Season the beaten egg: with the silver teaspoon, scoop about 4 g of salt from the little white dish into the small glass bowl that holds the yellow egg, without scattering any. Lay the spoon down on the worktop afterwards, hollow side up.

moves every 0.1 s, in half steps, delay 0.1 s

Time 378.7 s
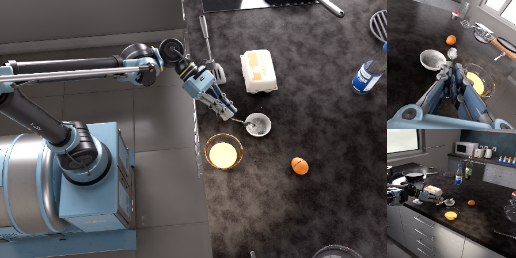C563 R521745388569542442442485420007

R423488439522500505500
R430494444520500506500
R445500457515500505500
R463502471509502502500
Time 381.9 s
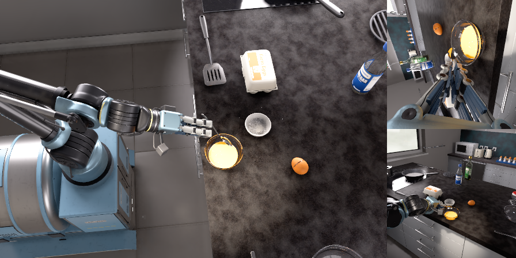C563 R506737372586551509449582524007

R573498570469480507500
R575514571469480509500
R568524567471482508500
R555530553477484505500
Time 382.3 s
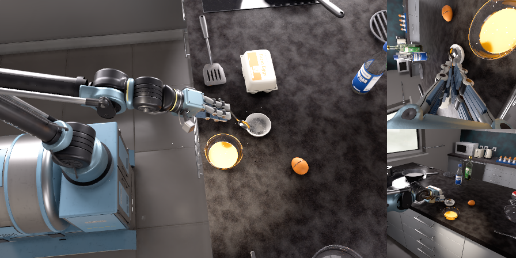C563 R521737386582557509443582501007

R540534540482488504500
R524530525488492503500
R513520513
R503508505498498500500
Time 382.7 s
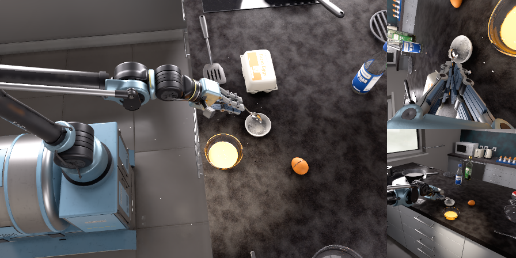C563 R531743395579561507440579484007

hold
hold
hold
hold
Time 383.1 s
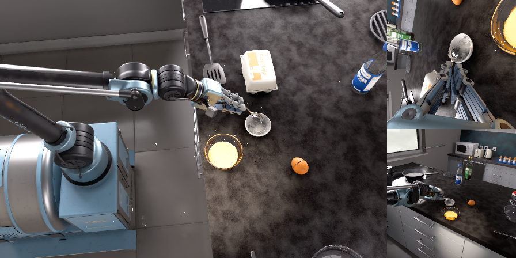C563 R531745395579561507440578483007

hold
hold
R498500502
R499506504
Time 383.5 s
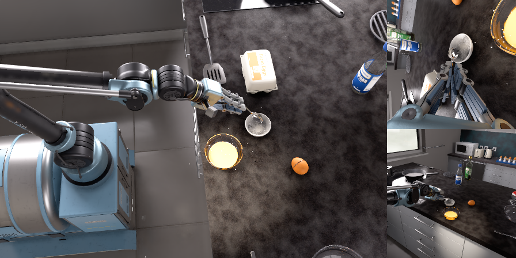C563 R531745395579561507440578483007

R502512508
R504516509
R504518507500500502500
R501516504
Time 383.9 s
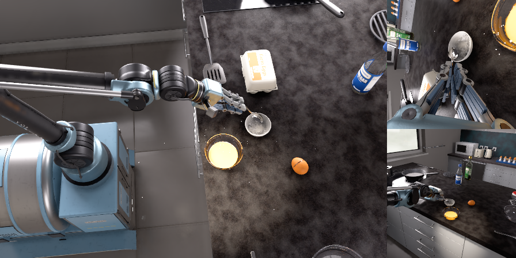C563 R532747397579561507440579483007

R497508497498498502500
R494504491497496503500
R490500484495496503500
R488498482493496504500
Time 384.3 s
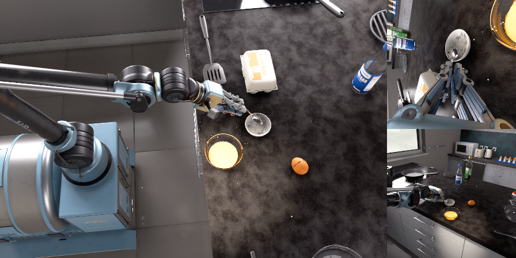C563 R532750396577563507439577482007

R487496480493496504500
R488496482493496506500
R490496482489494507500
R490494482488492509500
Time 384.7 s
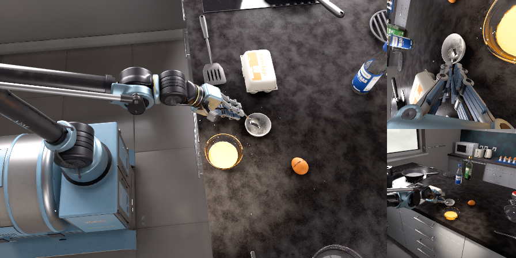C563 R530750393575565507438574476007

R494494481484490512500
R495494485480490513500
R498494490476486513500
R499492494473484516500
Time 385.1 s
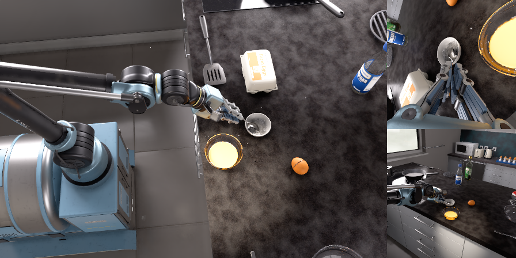C563 R529750389570571504434566465007

R502492500471484519500
R502492502471482519500
R503494503472482521500
R501492504470482521500
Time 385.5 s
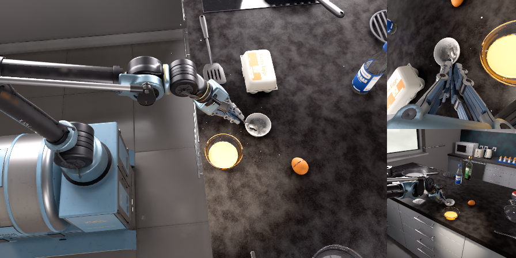C563 R530749389561580497432549445007

R503492503469482519500
R500494502469482519500
R501494504469482517500
R501494506469484515500
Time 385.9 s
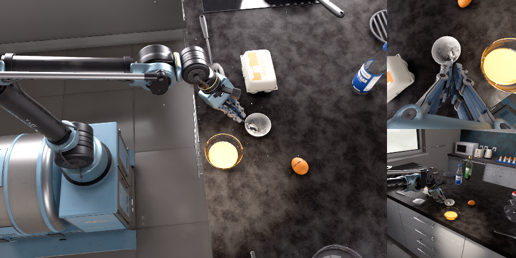C563 R530748389550586487435526429007

R498496509467486507500
R497500513466488502500
R493500514462490494500
R495502515461492490500
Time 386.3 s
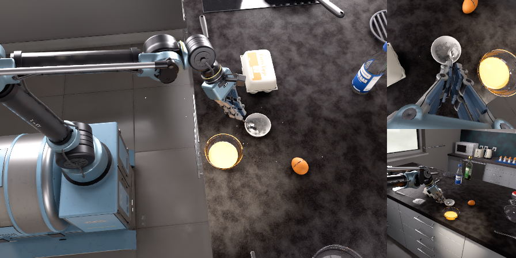C563 R530748391546584472442504419007

R493502514463492490500
R495502513465494489500
R496504511466496485500
R496504511467498479500
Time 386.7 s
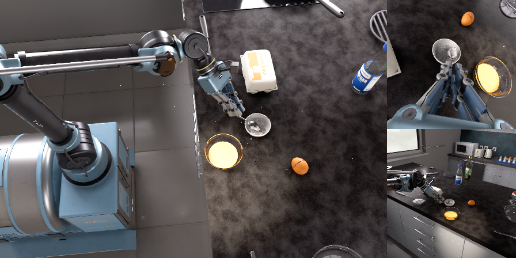C563 R530748394553571453446486417007

R494504510470498474500
R496504509473500471500
R497502507475500473500
R495498503478500476500
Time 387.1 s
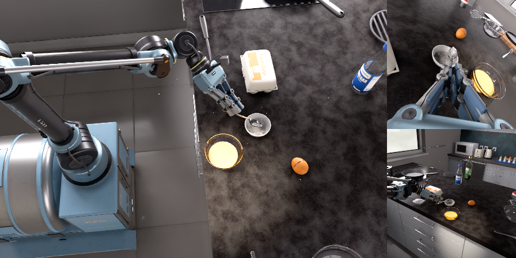C563 R529750396564549441444477420007

R482486492492500483500
R470474478504498491500
R452468461516498498500
R440472450521498503500
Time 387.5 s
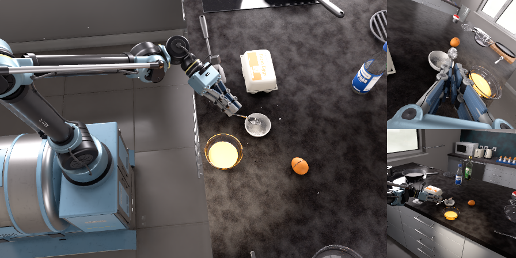C563 R526748395569536438441479422007

R428476442524498505500
R423482437524498505500
R423488437524500505500
R430494442522500505500
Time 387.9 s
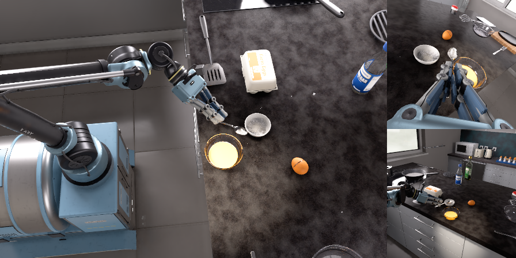C563 R513743384569548446443490419007

R447498456515500505500
R463502471509500502500
R480502486504502501500
hold
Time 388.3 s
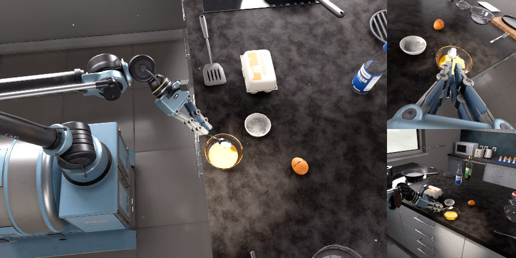C563 R502743374567556452443498418007

hold
hold
hold
hold
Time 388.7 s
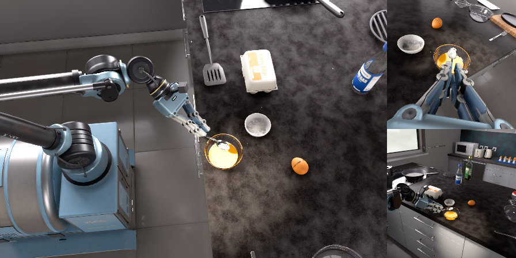C563 R502743374567557452443498418007

hold
hold
hold
hold
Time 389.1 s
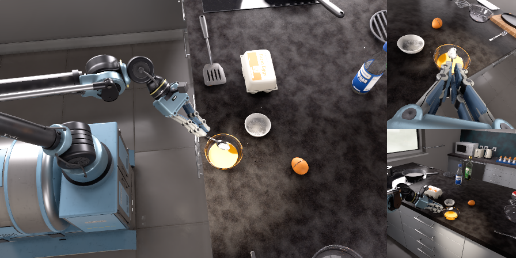C563 R502743374567557452443498418007

hold
hold
hold
hold
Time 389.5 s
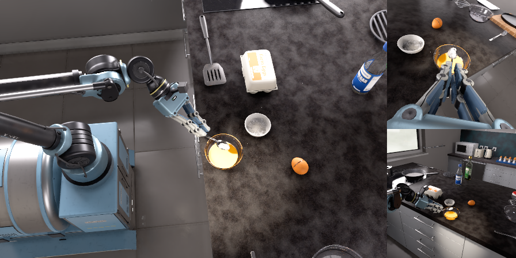C563 R502743374567557452443498418007

hold
hold
hold
hold
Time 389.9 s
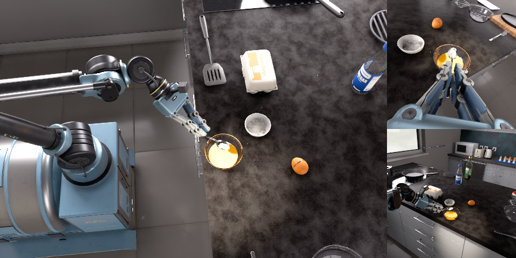C563 R502743374567557452443498418007

hold
R498496500
hold
hold
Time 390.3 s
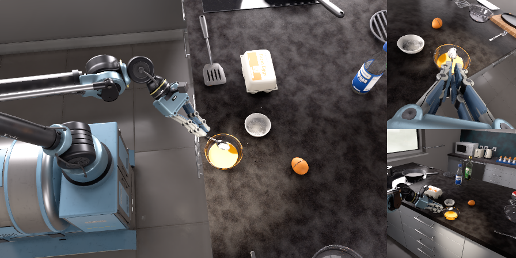C563 R502743374567557452443498418007

hold
hold
hold
hold
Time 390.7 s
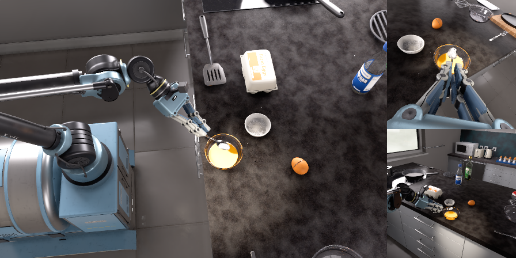C563 R502743374567557452443498418007

hold
hold
hold
hold
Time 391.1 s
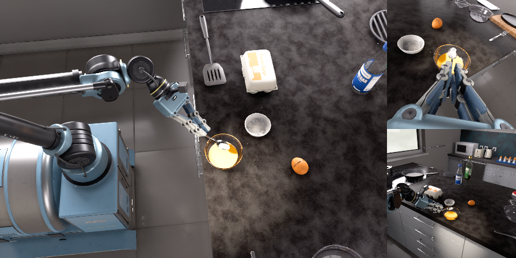C563 R502743374567557452443498418007

hold
hold
hold
hold
